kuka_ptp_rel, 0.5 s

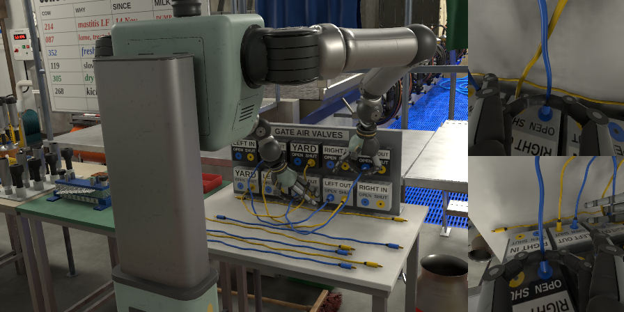R joints 92 36 -119 81 -44 2 48, 659 -212 167, 26 18 -95, -1 98 19, 0, tips 0 -14 130, 23 77 146, 0 4 132, -23 78 145. L joints 75 10 -122 64 -30 -15 57, 660 23 40, 41 -18 -89, 3 98 -19, 0, tips 0 12 128, 23 -84 143, 0 -7 131, -23 -77 145. Torso joints 860. Base. Camera -842 -633 668, 83 49 -27, 50 -87 -6

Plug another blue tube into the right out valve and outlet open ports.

R: PTP_REL {A1 -0.10, A2 -0.60, A3 0.10, A4 -1.36, A5 -0.13, A6 0.74, A7 -0.40}
R: GRIP(0.0)
L: PTP_REL {A1 -0.04, A2 -0.34, A3 0.14, A4 -1.38, A5 -0.09, A6 0.99, A7 -0.48}
L: GRIP(0.0)
L: SET_thumb({thumb_x 0.0, thumb_y -1.6, thumb_z -1.5})
